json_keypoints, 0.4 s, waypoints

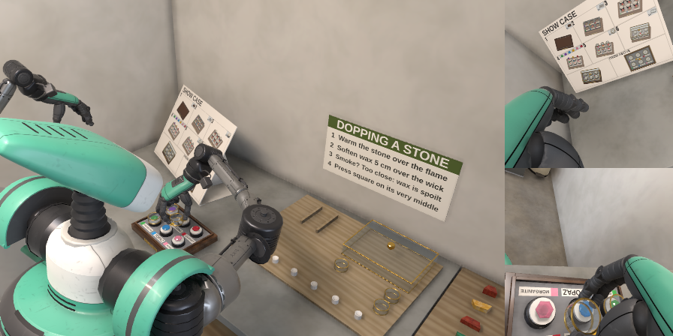R 413 152 96, -1 -1 -100, -74 68 0, 32, tips 15 23 124, 24 69 125, 7 70 125, -10 42 56, -22 41 51. L 331 463 325, 0 0 -100, -100 0 0, 96, tips 15 12 123, 21 -106 124, 4 -106 125, -13 -107 122, -28 -104 102. Base. Camera -309 -636 932, 69 49 -53, 59 -81 1
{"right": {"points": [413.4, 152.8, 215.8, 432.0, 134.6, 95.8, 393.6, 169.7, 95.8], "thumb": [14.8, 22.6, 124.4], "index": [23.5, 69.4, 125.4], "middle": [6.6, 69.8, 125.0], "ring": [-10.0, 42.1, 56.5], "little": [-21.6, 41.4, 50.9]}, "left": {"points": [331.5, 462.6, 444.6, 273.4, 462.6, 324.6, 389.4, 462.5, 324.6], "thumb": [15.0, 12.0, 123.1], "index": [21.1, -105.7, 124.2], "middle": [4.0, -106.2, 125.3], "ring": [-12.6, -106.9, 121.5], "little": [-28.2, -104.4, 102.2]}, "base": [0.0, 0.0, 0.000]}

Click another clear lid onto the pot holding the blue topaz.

{"right": {"points": [401.4, 190.3, 198.4, 416.1, 178.3, 78.5, 388.2, 202.8, 78.4], "thumb": [17.1, 47.7, 117.3], "index": [21.8, 56.1, 121.7], "middle": [6.0, 57.3, 120.4], "ring": [-10.5, 41.6, 56.8], "little": [-20.8, 40.6, 51.7]}, "left": {"points": [331.4, 462.8, 444.7, 273.4, 462.7, 324.7, 389.4, 462.6, 324.7]}, "base": [0.1, 0.0, 0.000]}
